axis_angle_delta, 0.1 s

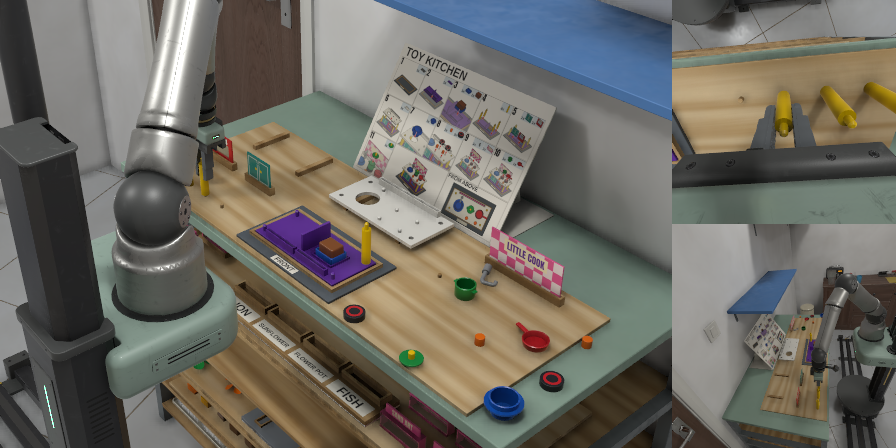R 366 390 68, 0 0 -100, -1 100 0, 17. Base. Camera -540 -1154 1094, 53 65 -55, 77 -64 0

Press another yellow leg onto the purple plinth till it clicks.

position: 0.0 -0.5 2.7; gripper: 0.0
base: 0.0 0.0 0.0
